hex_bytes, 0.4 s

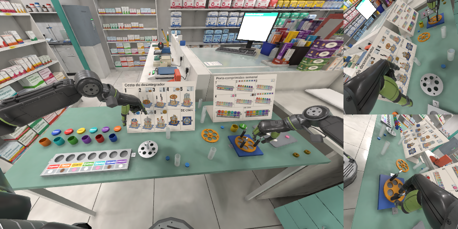R 445 480 355, -1 100 2, -90 -2 43, 11, tips 15 28 124, 15 65 125, 6 44 77, -10 41 65, -22 40 58. L -165 352 385, 0 100 0, -72 0 -69, 65, tips 15 7 124, 15 -101 125, 6 -43 74, -10 -40 66, -21 -39 59. Base. Camera 554, 0 65 76, 100 0 0

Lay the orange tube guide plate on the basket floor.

87E88D6CF80280684AD877FF7CF8007F58328008008008008007F380B8057F3814800800800800800800558800800800800800800800800800800800800800800800800800800
